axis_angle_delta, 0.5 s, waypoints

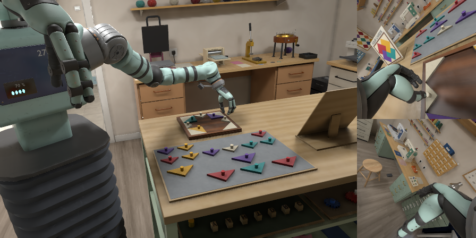R 502 -44 443, 0 0 -100, 100 0 0, 81, tips 13 -10 103, 18 89 104, 3 90 105. L 62 751 61, 0 0 -100, -99 -16 0, 17, tips 12 -24 105, 20 -54 106, 5 -54 105. Base. Camera 829 -135 522, -73 57 -39, 64 77 -6

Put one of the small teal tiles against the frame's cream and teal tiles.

right position: 0.1 0.0 0.0
left position: 18.3 -2.9 0.6; rotation: 0.01 -0.04 -1.00 6.0; gripper: 2.1; thumb: 0.0 0.1 0.0; index: 0.0 -0.1 0.0; middle: 0.0 -0.2 0.0
base: 0.0 0.0 0.0
